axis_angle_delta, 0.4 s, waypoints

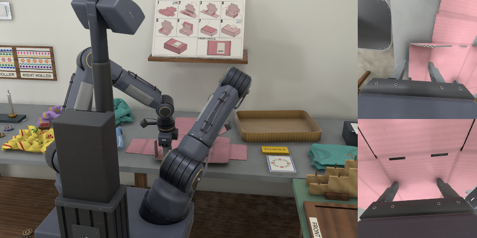R 510 -170 17, -3 38 -93, -100 -8 0, 100. L 375 -76 44, 20 2 -98, 98 7 21, 56. Base. Camera -1016 -443 801, 90 21 -39, 22 -98 -1

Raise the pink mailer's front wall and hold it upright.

right position: -0.3 -0.1 -1.7; rotation: -1.00 0.06 0.06 0.4; gripper: 10.0
left position: 1.1 -1.8 -1.3; rotation: 0.08 -1.00 -0.01 12.0; gripper: 5.2
base: 0.0 0.0 0.0
